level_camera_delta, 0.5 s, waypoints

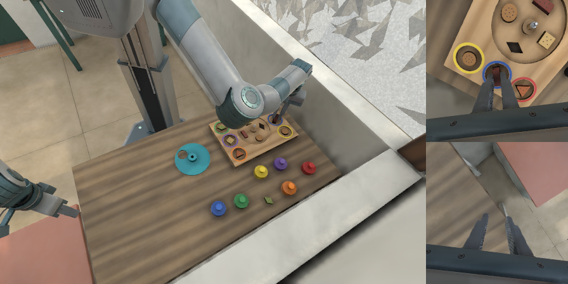R -455 705 134, 0 100 0, -96 0 28, 38. L 319 748 573, 0 100 0, -93 0 36, 15. Base. Camera 804, 3 87 50, 100 -3 0

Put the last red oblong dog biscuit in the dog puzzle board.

R500500500500502500500 L500518501500501500497 B500500500
